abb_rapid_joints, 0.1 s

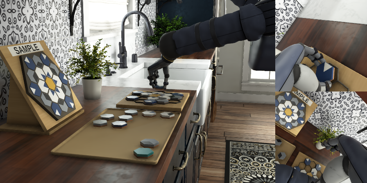R joints 127 14 -84 101 91 -96 87, 439 35 1329, 0 0 -100, 100 0 0, 96, tips 15 -12 123, 21 106 124, 4 106 125, -13 107 122, -28 104 102. L joints 73 -9 -91 76 40 -69 65, 507 -213 966, 0 1 -100, -89 46 0, 41, tips 15 -18 124, 24 -74 126, 6 -74 125, -10 -43 56, -22 -42 51. Torso joints 778. Camera 149 1341 1283, 28 -94 -21, -96 -28 0
T_ROB_R: MoveAbsJ [127.1,14.3,-83.6,101.4,91.4,-96.3,87.2], vmax, fine, tool0;
T_ROB_R: g_MoveTo 96.0;
T_ROB_R: Set_thumb [14.9,-12.0,123.1];
T_ROB_R: Set_index [21.1,105.6,124.2];
T_ROB_R: Set_middle [3.9,106.3,125.3];
T_ROB_R: Set_ring [-12.5,106.7,121.6];
T_ROB_R: Set_little [-28.1,104.4,102.2];
T_ROB_L: MoveAbsJ [72.6,-8.9,-91.1,76.1,39.9,-69.4,64.7], vmax, fine, tool0;
T_ROB_L: g_MoveTo 41.2;
T_ROB_L: Set_thumb [15.4,-17.9,124.4];
T_ROB_L: Set_index [24.1,-74.0,125.6];
T_ROB_L: Set_middle [6.4,-74.2,125.1];
T_ROB_L: Set_ring [-10.0,-43.1,55.9];
T_ROB_L: Set_little [-21.9,-41.7,50.7];
Set_torso [777.5];

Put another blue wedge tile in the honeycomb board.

T_ROB_L: MoveAbsJ [72.4,-8.8,-91.3,76.1,39.6,-69.2,64.8], vmax, fine, tool0;
T_ROB_L: g_MoveTo 26.7;
T_ROB_L: Set_thumb [16.2,-30.6,122.5];
T_ROB_L: Set_index [23.5,-67.6,124.7];
T_ROB_L: Set_middle [6.2,-67.5,123.5];
T_ROB_L: Set_ring [-10.3,-42.5,56.1];
T_ROB_L: Set_little [-21.3,-41.9,51.4];
